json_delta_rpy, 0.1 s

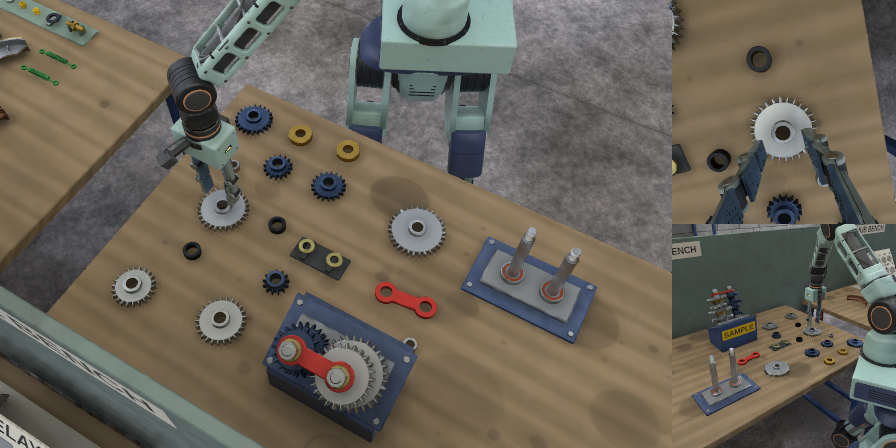R 394 -403 72, 1 0 -100, -46 -89 -1, 50. Base. Camera 1111 -132 1131, -52 -3 -85, -6 100 0

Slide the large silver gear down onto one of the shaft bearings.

{"arm": {"position": {"x": 1.8, "y": -0.4, "z": -7.7}}}
